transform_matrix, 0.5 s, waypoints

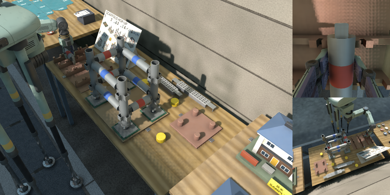R 602 201 746, 0 0 -100, -95 31 0, 42. Base. Camera -365 -1079 1770, 61 39 -69, 54 -84 0
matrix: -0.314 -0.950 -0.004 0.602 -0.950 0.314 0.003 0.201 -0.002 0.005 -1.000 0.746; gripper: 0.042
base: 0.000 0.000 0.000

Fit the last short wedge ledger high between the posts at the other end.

matrix: -0.314 -0.950 -0.004 0.602 -0.950 0.314 0.001 0.201 0.000 0.004 -1.000 0.752; gripper: 0.032
